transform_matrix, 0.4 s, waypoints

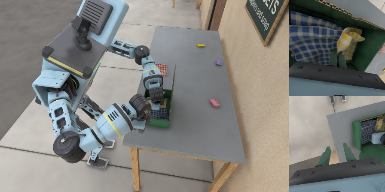R 485 -290 188, 0 18 -98, -1 98 18, 40. L 525 -7 38, -1 40 -92, -2 92 40, 3. Base. Camera 601 -836 973, -13 69 -71, 98 18 0
right matrix: -1.000 -0.008 -0.005 0.485 -0.008 0.984 0.179 -0.290 0.003 0.179 -0.984 0.188; gripper: 0.040
left matrix: -1.000 -0.016 -0.010 0.525 -0.018 0.915 0.403 -0.007 0.003 0.403 -0.915 0.038; gripper: 0.003
base: 0.000 0.000 0.000

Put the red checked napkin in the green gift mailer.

right matrix: -1.000 -0.008 -0.005 0.486 -0.008 0.984 0.179 -0.290 0.003 0.179 -0.984 0.189
left matrix: -1.000 -0.016 -0.007 0.525 -0.018 0.931 0.365 -0.015 0.001 0.365 -0.931 0.040; gripper: 0.019
